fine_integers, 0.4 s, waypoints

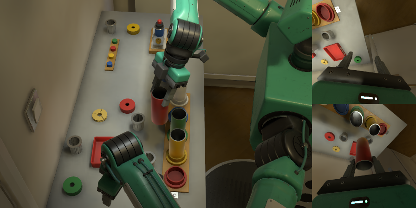R 425 115 281, 24 25 -94, -72 69 0, 51. L 475 400 210, 17 -4 -99, 25 97 0, 71. Camera 267 815 1085, 15 -63 -76, -97 -24 1
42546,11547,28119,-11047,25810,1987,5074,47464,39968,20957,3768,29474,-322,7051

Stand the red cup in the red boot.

36579,19498,27538,-12528,25195,2294,4419,47451,39958,20971,3773,29471,-313,7051
